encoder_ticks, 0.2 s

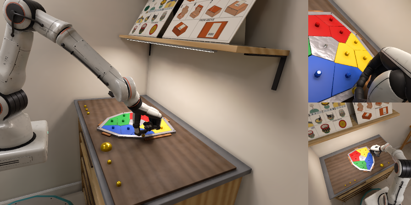R joints 31 16 113 44 40 -100, 604 -183 38, 4 1 -100, 96 29 4, 0, tips 24 55 155, 26 76 157, 9 61 105, -14 58 93, -30 55 84. Torso joints 462. Base. Camera 254 -886 482, 46 83 -33, 89 -45 9
2396,2229,3334,2548,2507,912,0,24,55,155,26,76,157,9,61,105,-14,58,93,-30,55,84,462,0,0,2048

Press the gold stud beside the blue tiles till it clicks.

2396,2234,3336,2557,2503,904,0,24,58,155,26,74,157,9,62,105,-14,58,93,-30,56,84,462,0,0,2048
